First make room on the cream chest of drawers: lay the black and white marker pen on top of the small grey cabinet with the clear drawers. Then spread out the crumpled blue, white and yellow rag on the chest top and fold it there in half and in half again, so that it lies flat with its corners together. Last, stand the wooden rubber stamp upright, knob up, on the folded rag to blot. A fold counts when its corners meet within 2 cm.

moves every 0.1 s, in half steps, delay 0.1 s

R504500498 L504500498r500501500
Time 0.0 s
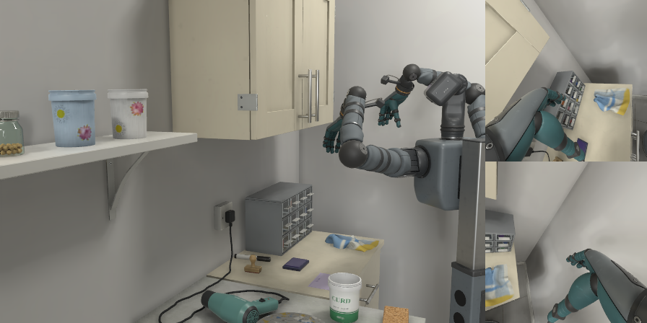C508 R645531739500600500470500595096t515488623i521606624m504606625r487607622l472604602e718503720 L587550680500600500531500405096t515512623i521394624m504394625r487393622l472396602e580542606

L494510496499502503500t500494501i500506501m500506500r500506500l500504502
L480526494500508509500t500489501i500511501m500512500r500512500l500509504
L464548490500514513500t500489501i500512501m500512500r500512500
L450566488500518518500t500488500i500512500m500512500r500512500
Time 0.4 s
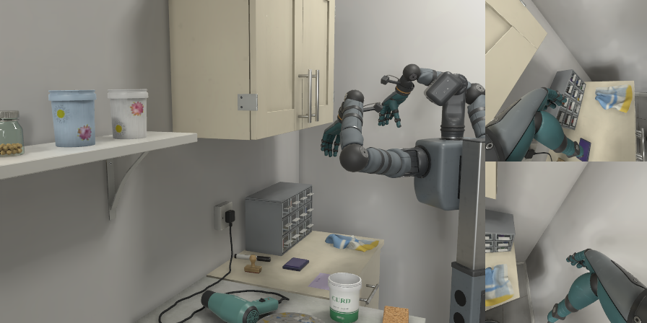C508 R645531739500600500470500595096t515488623i521606624m504606625r487607622l472604602e718503720 L584555680496600500527501404087t515504624i521403626m504402625r487402622l472402605e580545605

L443576487501520521500t500488500i500511500m500512500r500512500l501505503
L440580487500522522500t500488500i500511500m500512500r500512500l501509503
L438580486500522522500t500487500i500511500m500512500r500512500l501513503
L438582486501522524500t500496500i500501500m500501500r500505500l500510501
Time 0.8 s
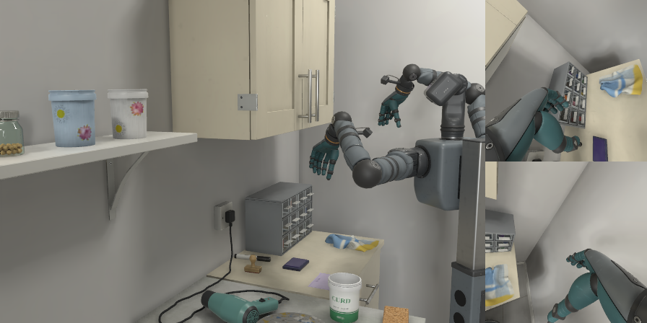C508 R645531739500600500470500595096t515488623i521606624m504606625r487607622l472604602e718503720 L570571678482598502511504401058t515490624i521417626m504417625r488417622l473410609e588555597

L438582486501522524500t501486498i500507499m500503499r500504500l500508500
L438580486500522522500t500499500i500504500m500504500r500503500l500502500
L437580484498522523500t500497500m500505500l500504500
L437582484499522525500i500500501m500501500e511536499
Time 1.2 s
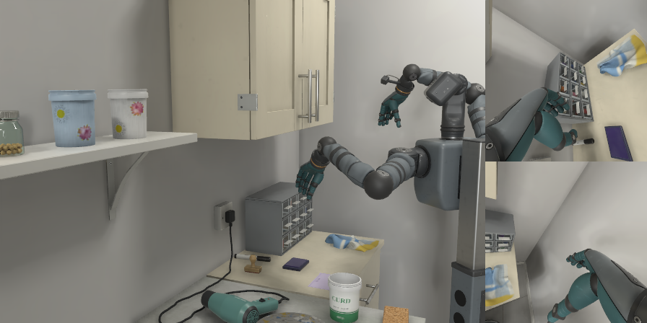C508 R645531739500600500470500595096t515488623i521606624m504606625r487607622l472604602e718503720 L555589675466594507493505400043t516481624i521424625m504422625r488423622l473420609e595562592

L438582486501522524500t500488498i500506499m500501499r500501500l500502500
L437582488500522522500t500501500i500501500m500501500
L437582493498518519500t500494499i500504499m500503500
L437580499499516516500t500506501i500497500m500501501
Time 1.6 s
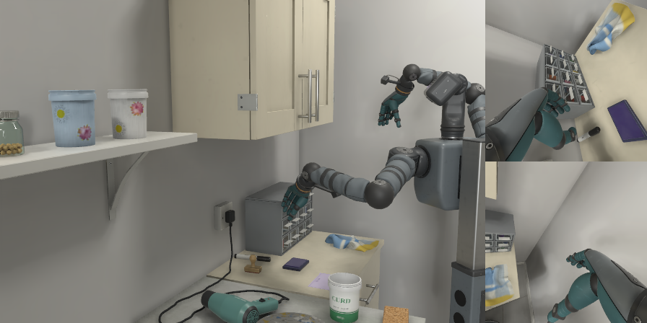C508 R645531739500600500470500595096t515488623i521606624m504606625r487607622l472604602e718503720 L540608673453587513477502403037t515477624i521427625m504424625r488424622l473422609e596569593

L437578508500512513500i500498500e466532532
L436578515500508509500e458536542
L438574523501504506500
L440570527
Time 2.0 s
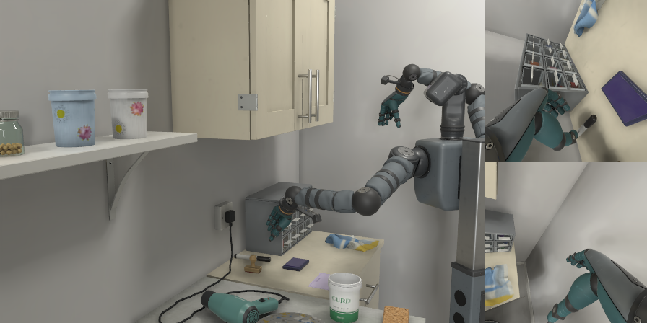C508 R645531739500600500470500595096t515488623i521606624m504606625r487607622l472604602e718503720 L525626676448583517469500405042t515481624i521425625m504424626r488424622l473422609e588576600

L451556523
L467540518
L483522510
hold
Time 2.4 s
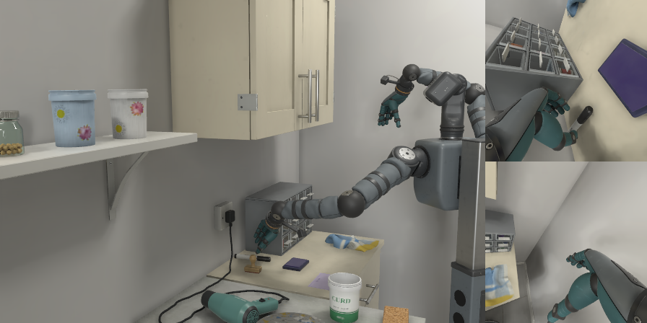C508 R645531739500600500470500595096t515488623i521606624m504606625r487607622l472604602e718503720 L515637682447583517469500405042t515481624i521425625m504424626r488424622l473422609e580580610

L502498499
hold
hold
hold
hold
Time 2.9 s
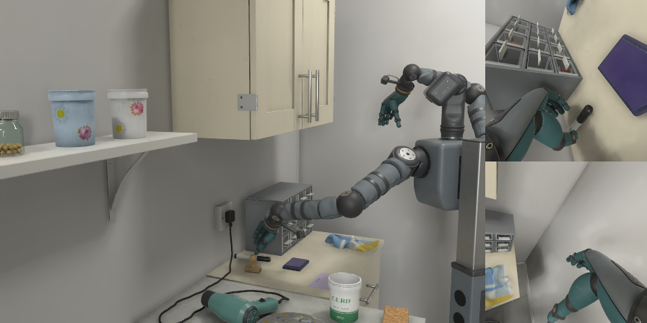C508 R645531739500600500470500595096t515488623i521606624m504606625r487607622l472604602e718503720 L515638682447583517469500405042t515481624i521425625m504424626r488424622l473422609e580580611

L506496499
hold
hold
hold
L496508502500502500500t500497500i500503500m500504500r500503500l500503500
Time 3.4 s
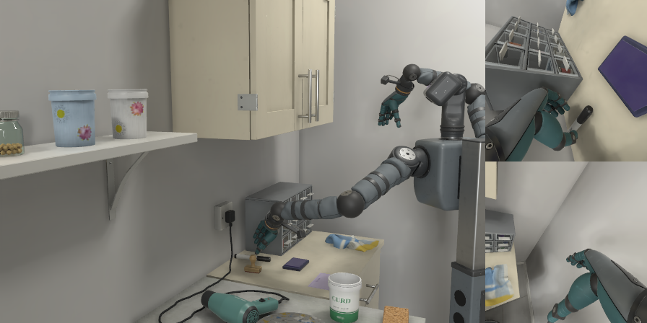C508 R645531739500600500470500595096t515488623i521606624m504606625r487607622l472604602e718503720 L515637682447583517469500405042t515481624i521425625m504424626r488424622l473422609e580580611

L489520505t500491500i500509500m500509500r500509500l500509500
L486526507500502500500t500488500i500512500m500512500r500512500l500512500
L485524505500502500500t500489500i500512500m500513500r500512500l500512500
L484520503t500490500i500510500m500508500r500511500l500510500e500536531
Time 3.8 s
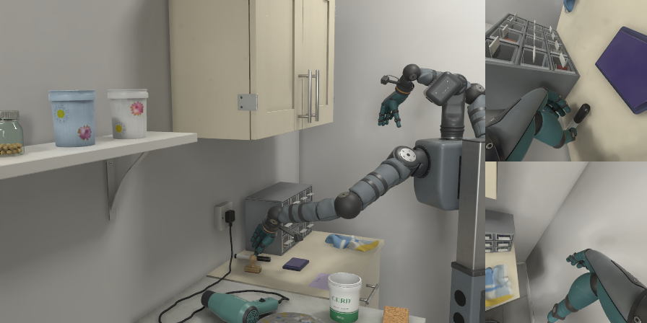C508 R645531739500600500470500595096t515488623i521606624m504606625r487607622l472604602e718503720 L513641683447583518468500405027t515474624i521432625m504432626r488432622l472430609e578582615

L491518504500502500500t500497500i500505500m500506500r500505500l500505500e510554535
L499512503t500497500i500504500r500504500l500504500e508538525
Lt501494498i500503499m500502499r500505500l500505500e503514512
Lt502485495i500506498m500503498
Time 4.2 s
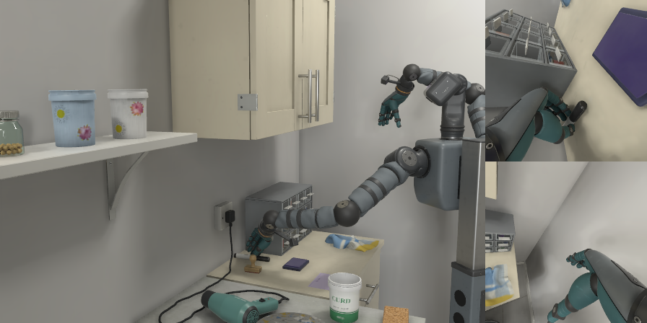C508 R645531739500600500470500595096t515488623i521606624m504606625r487607622l472604602e718503720 L510645684447583519466501406013t514469625i521441626m504441626r488441622l472439609e579590620

Lt503481493i500509497m500504498
Lt503483494i500508497
Lt503483494i499510496m500505498r500502500l500502500
hold
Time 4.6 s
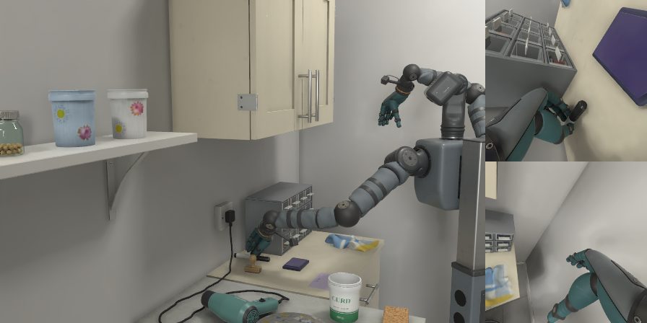C508 R645531739500600500470500595096t515488623i521606624m504606625r487607622l472604602e718503720 L510645684447583519466501406009t514466624i521441625m504442625r488446622l472443609e579590621

Lt504484495i499510497
L505502496
L506484495
L508462494t504485495
L511432495501498502500t502489497i500510497m501503499
